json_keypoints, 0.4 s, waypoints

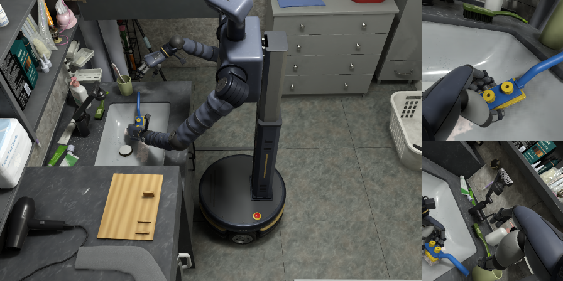R 482 -160 1018, 49 9 -87, 65 63 43, 72, tips 15 3 124, 24 90 125, 6 90 125, -10 40 66, -21 39 60. L 560 -83 730, -5 -79 -61, -100 7 -1, 41, tips 16 -19 124, 22 -75 125, 4 -75 125, -13 -72 122, -28 -72 110. Base. Camera 89 1351 2323, 4 -64 -77, -100 -2 -3
{"right": {"points": [423.3, -171.1, 1122.1, 452.5, -189.3, 998.2, 512.3, -131.4, 1038.2], "thumb": [14.9, 3.1, 124.4], "index": [23.6, 90.3, 125.3], "middle": [6.1, 90.4, 125.3], "ring": [-9.7, 40.0, 66.1], "little": [-21.0, 38.9, 59.6]}, "left": {"points": [565.6, 11.8, 803.7, 529.2, -80.6, 729.7, 590.6, -84.8, 730.3], "thumb": [15.5, -18.5, 124.2], "index": [22.1, -75.3, 125.2], "middle": [3.6, -74.7, 125.1], "ring": [-12.5, -71.9, 121.8], "little": [-28.0, -72.4, 109.6]}, "base": [0.0, 0.0, 0.000]}

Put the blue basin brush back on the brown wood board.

{"right": {"points": [423.7, -171.2, 1122.0, 453.0, -189.2, 998.1, 512.5, -131.6, 1037.9], "thumb": [15.0, 3.1, 124.4], "index": [23.6, 90.7, 125.2], "middle": [6.0, 90.6, 125.3], "ring": [-9.8, 40.0, 66.1], "little": [-20.7, 38.8, 59.7]}, "left": {"points": [567.8, 13.1, 814.6, 534.9, -65.1, 726.6, 581.6, -69.3, 725.4], "thumb": [18.4, -53.6, 113.2], "index": [20.1, -55.2, 121.1], "middle": [4.5, -66.7, 122.6], "ring": [-12.5, -67.1, 120.9], "little": [-28.0, -72.2, 109.6]}}
